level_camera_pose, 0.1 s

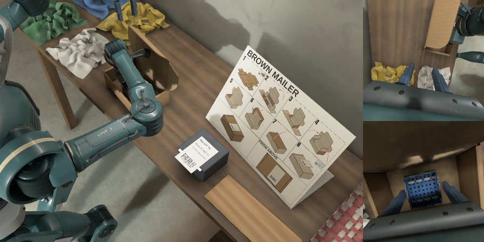R -170 1052 913, 18 97 13, 60 -1 -80, 93. L -191 868 1080, 5 98 -18, -81 -7 -58, 45. Base. Camera 1094, 0 81 58, 100 0 0
R458763478518597513560499420093 L452717520505598482419493442045 B500500500

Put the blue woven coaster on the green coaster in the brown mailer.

R458763478518597513560499420096
